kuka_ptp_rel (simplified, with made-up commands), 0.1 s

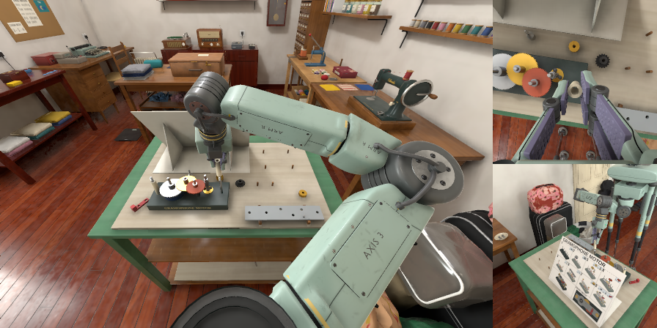R joints 66 105 -65 125 -81 90 64, 657 7 955, 34 2 -94, -1 -100 -2, 15. Torso joints 579. Camera 239 -14 1315, 73 -12 -67, -16 -99 0

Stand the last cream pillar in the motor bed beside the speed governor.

PTP_REL {A1 0.05, A2 -0.21, A3 -0.45, A4 0.34, A5 -0.41, A6 -0.31, A7 0.17}
GRIP(10.5)
